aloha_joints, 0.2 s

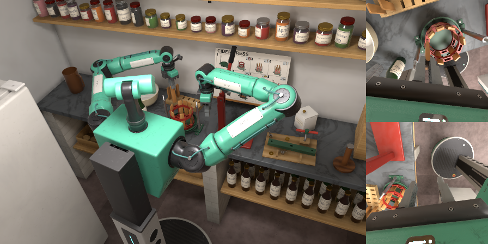R joints 132 43 -102 128 -56 85 -27, 380 -144 360, -1 0 -100, -95 -31 1, 42. L joints 98 42 -86 102 97 -98 37, 577 195 276, 1 0 -100, -41 -91 0, 8. Torso joints 707. Base. Camera -611 -712 1341, 60 44 -67, 50 -86 -11
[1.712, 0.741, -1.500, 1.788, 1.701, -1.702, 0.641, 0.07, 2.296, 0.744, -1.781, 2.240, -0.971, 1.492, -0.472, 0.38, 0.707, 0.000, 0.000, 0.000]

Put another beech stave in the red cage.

[1.685, 0.743, -1.510, 1.802, 1.677, -1.681, 0.644, 0.00, 2.296, 0.744, -1.781, 2.241, -0.971, 1.492, -0.471, 0.38, 0.707, 0.000, 0.000, 0.000]
